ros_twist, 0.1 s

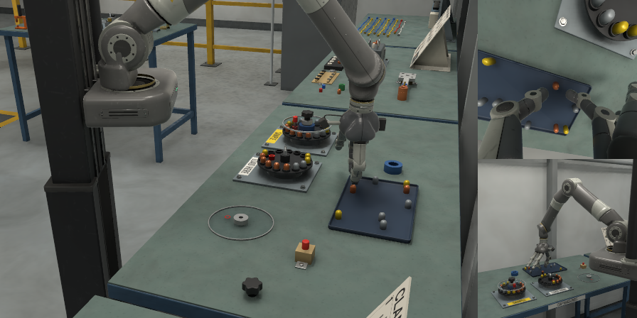R 641 -51 68, 0 5 -100, 10 99 5, 32, tips 0 -29 176, 30 125 157, 0 26 178, -30 122 159. Base. Camera 316 -1314 666, 1 91 -41, 100 -2 0

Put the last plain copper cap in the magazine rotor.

twist: {linear: {x: 0.008, y: 0.000, z: -0.034}, angular: {x: -0.01, y: -0.05, z: 0.00}}
gripper: {position: 0.032}
thumb: {thumb_x: 0.000, thumb_y: 0.000, thumb_z: 0.000}
index: {index_x: 0.000, index_y: 0.000, index_z: 0.000}
middle: {middle_x: 0.000, middle_y: 0.000, middle_z: 0.000}
ring: {ring_x: 0.000, ring_y: 0.000, ring_z: 0.000}
cmd_vel: {linear: {x: 0.000, y: 0.000}, angular: {z: 0.00}}
